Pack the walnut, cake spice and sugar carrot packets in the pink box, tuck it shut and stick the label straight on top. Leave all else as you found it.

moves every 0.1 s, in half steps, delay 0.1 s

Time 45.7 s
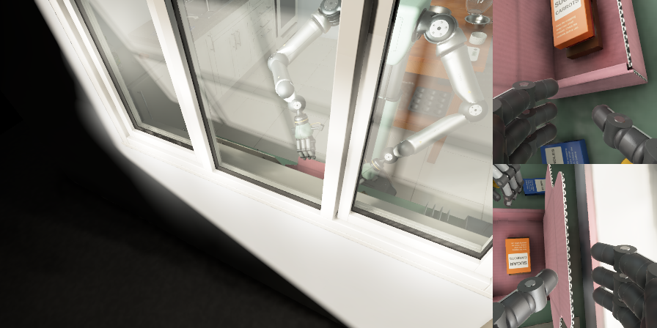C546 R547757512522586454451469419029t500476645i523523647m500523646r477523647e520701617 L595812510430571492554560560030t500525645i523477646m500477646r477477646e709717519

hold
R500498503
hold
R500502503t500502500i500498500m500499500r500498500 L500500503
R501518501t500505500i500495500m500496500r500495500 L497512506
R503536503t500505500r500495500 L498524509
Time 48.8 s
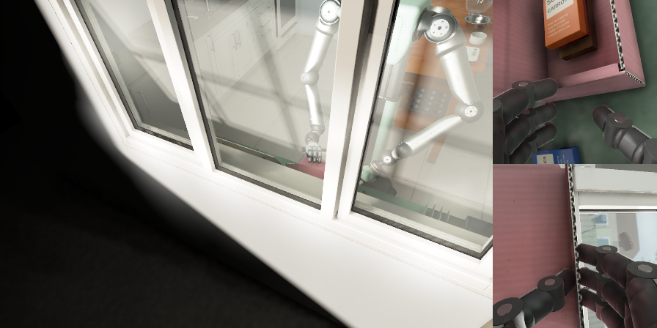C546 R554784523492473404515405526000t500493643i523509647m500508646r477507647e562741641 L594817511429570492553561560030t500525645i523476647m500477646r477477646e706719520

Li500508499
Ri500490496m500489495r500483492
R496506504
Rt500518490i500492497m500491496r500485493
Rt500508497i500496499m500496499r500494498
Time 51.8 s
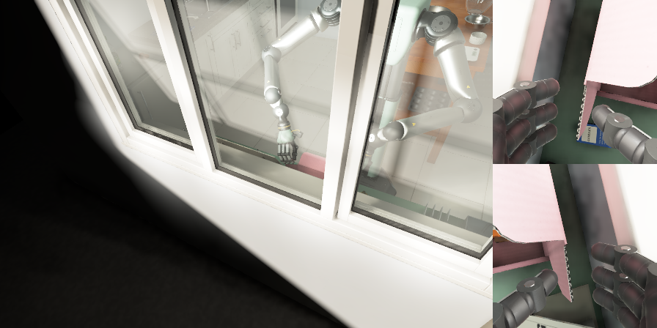C546 R526777525515585450438469428030t500475644i523523646m500523647r477523647e513700637 L581776493452587493536528589030t500525645i523477647m500477646r477477646e691703504

hold
hold
hold
hold
hold
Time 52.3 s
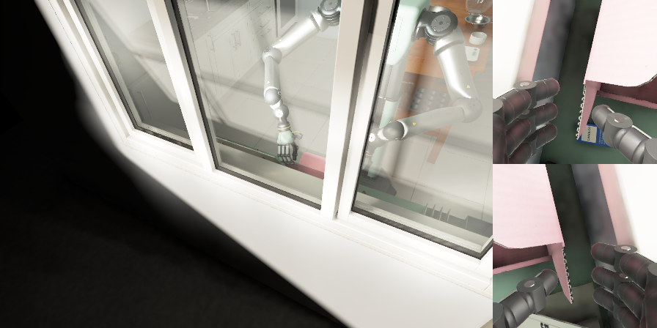C546 R526777525516587453437472428030t500475644i523523646m500523647r477523647e514699632 L581776493452587493536528589030t500525645i523477647m500477646r477477646e691703504

R504498498 L499500501
L499500501
R501498501
hold
hold
R503522503500498500500i500499500m500499500r500499500e504502490 L503522503499498501500t500499500i500501500r500501500
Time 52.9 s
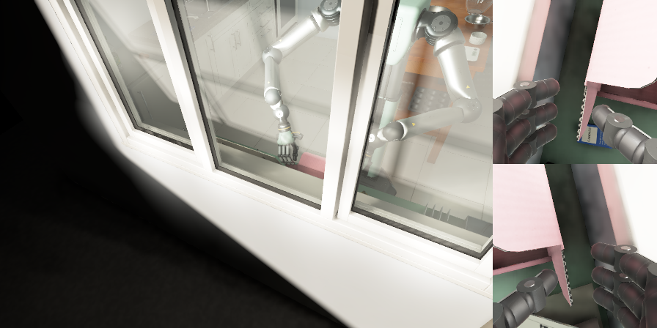C546 R527777524516587453437472427030t500475644i523523646m500523647r477523647e514699632 L581776493451587493536528589030t500525645i523477647m500477646r477477646e691703504

R504544504499496501500t500503501i500496500m500495500r500495500 L504544501t500495500i500505500m500504500r500504500
R502548504t500504501i500495500 L506552503497500503500
R503542506499498501500t500504500i500495500m500495500r500495500 L506544503t500495500i500505500m500504500r500505500
R504526504499498501500t500505500i500495500m500495500r500495500 L504526504t500495500i500505500m500504500r500505500
Rt500505500i500495500m500495500r500495500 Lt500495500i500505500m500504500r500505500
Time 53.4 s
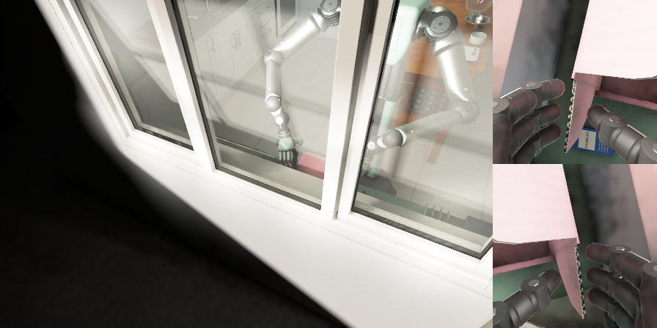C546 R527788525516587453439471426021t500479645i523518646m500518647r477518647e516702631 L581787493450586491536529589021t500520645i523483647m500481646r477482646e692708506

Rt500505500i500495500m500495500r500495500 Lt500495500i500505500m500504500r500505500
R500498503500502500500t500505500i500495500m500495500r500495500 L501498501500496500500t500495500i500505500m500504500r500505500
R503498506505514494500t500505500i500495500m500495500r500495500 L503498506507484498500t500495500i500505500m500504500r500505500
R509498508511530485500t500505500i500495500m500494500r500494500 L503498511517472496500t500495500i500505500m500504500r500505500
R512498511513540482500t500505500i500495500m500494500r500494500 L502498515522462496500t500495500i500506500m500504500r500505500e482506502
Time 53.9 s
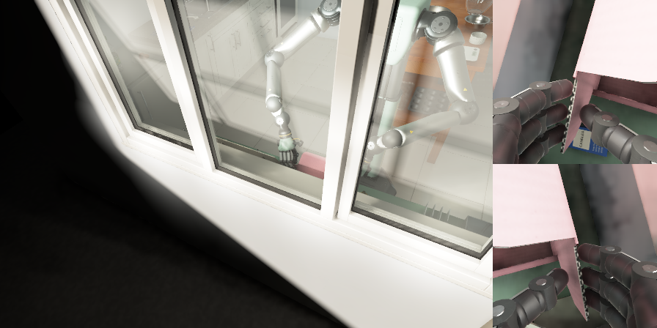C546 R528788525515587453433474430007t500486645i523511647m500510647r477511647e516703631 L582787493452587491528526592008t500513645i523490647m500487646r477488647e692709507

R512498511515544478500t500505500i500495500m500495500r500499500 L504498517527456497500t500497500i500505500m500504500r500501500
R513498509512546475500t500501500i500499500m500499500r500497499 L502498515527454500500t500500499m500504500
R516498509510546474500t500509495i500497498m500496497r500492496 L501500517526454504500m500504501r500501499
R519498509506546473500t500517491i500493496m500491495r500485493 L498500520524454509500t500500499m500504500
R522500506501546472500t500523487i500490495m500488494r500481492e508518518 L498500523526454513500t500499500m500500499r500505498
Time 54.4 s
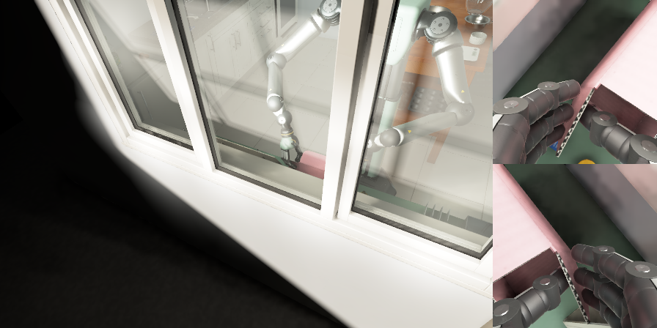C546 R530788528516589457407498463000t500489645i523505646m500506646r477511648e519707632 L582787497455589493488502599002t500512645i523495647m500492647r477485648e690712509

R520500508494546473500r500484493 L500502524522454517500t500490496i500505498m500503498r500511496e527538538
R522500509489546474500r500486495 L498504526517454523500t500481491i500510495m500508496r500516494e540554560
R524502509483544474500i500492496r500488495 L497506527513456528500t500477488i500512494m500511495r500519493e543562577
R527504509478544474500r500489496e534548569 L497508527510456531500m500512494e545564590
R527506509472542477500i500490495e549556577 L494510527507458534500m500512495r500515494e545562603
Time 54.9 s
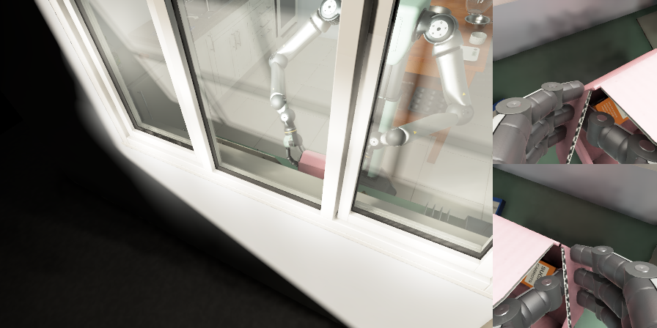C546 R535789530515581443402521504000t500490644i523505645m500506646r477506645e522713643 L582788503442581486451479584000t500509644i523499645m500493646r477488647e699723522

R529508507466540480500e563560579 L494512527502462537500i500511494m500511495r500513495e542552603
R530512511460532488500i500489495r500491497e576558580 L500518530492468539500i500512494m500511496
R532516515457524496500 L504522534482476538500
R532522521457512509500 L510530536469488534500r500511497
R531528525456502519500 L513536536462498530500
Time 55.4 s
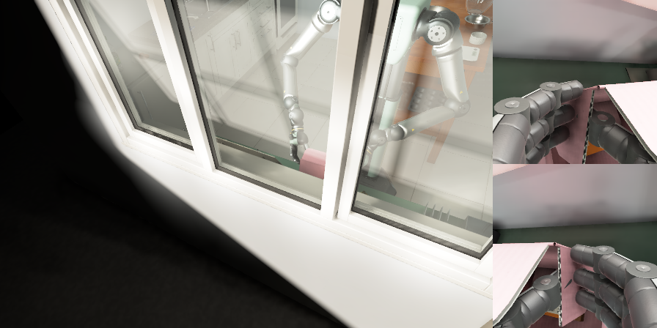C546 R540792534501558419410536524000t500489645i523506645m500506646r477506646e537727664 L583790509427557464437464569000t500510645i523497646m500493645r477489646e711734546

R530534527454498523500 L515542538457502526500t500478487i500511495r500513495
R528536526456496525500 L514546535456504525500
R524538524458492529500 L516548530456508522500
R521540522460488532500 L514548526457510518500
R518536516467488527500 L512544519462510512500
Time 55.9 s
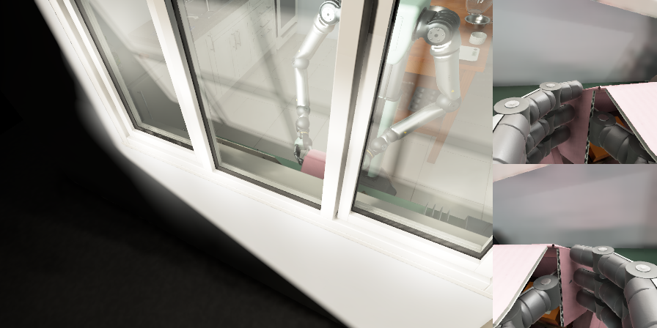C546 R545801542493523403402519511000t500489645i523505645m500506646r477507646e553734671 L587799516417522449445481581000t500511645i523497646m500493646r477491646e710739561

R513528509474490522500 L509538517468510509500
R512514505485492513500t500523486i500489495m500489496r500491497 L506526511483508504500m500510496r500509497
L503514508494506500500
hold
hold
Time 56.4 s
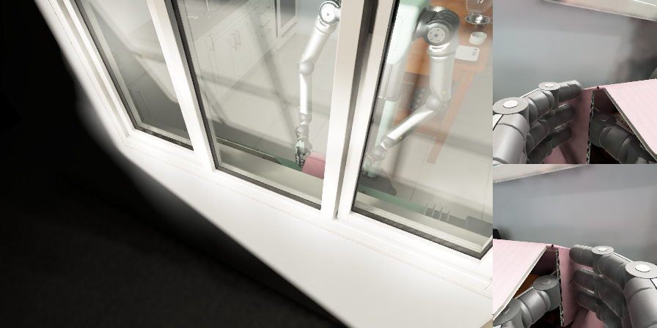C546 R546806544495508400400506505000t500489645i523505645m500506646r477507646e559739665 L588804518414505449449493586000t500511645i523496646m500493646r477492646e702742566

Rt500518490i500492496m500492497r500493498 Lt500482491i500510496m500508497r500507497
Rt500506497i500497499m500497499r500498499 L502506507t500494497i500503499m500503499r500502499
R508496497t500499500i500501500m500501500r500501500 Lt500501500i500499500m500499500r500499500
hold
Ri500501500m500501500r500501500 Li500499500m500499500r500499500
Rt500499500i500501500m500501500r500501500 Lt500501500m500499500
